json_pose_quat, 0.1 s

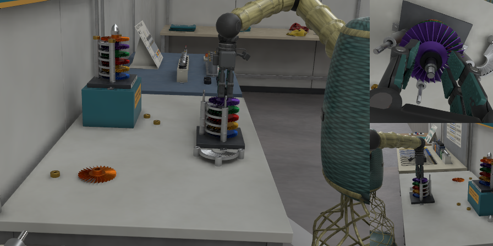R 516 -253 186, 0 -1 -100, -16 99 -1, 47. Base. Camera 365 1388 579, 17 -94 -30, -98 -19 3
{"arm": {"position": [0.516, -0.253, 0.186], "rotation": [0.002, 0.082, -0.997, 0.003], "gripper": 0.047}, "base": [0.000, 0.000, 0.000]}

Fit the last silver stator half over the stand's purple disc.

{"arm": {"position": [0.517, -0.250, 0.221], "rotation": [0.004, 0.089, -0.996, 0.003]}}
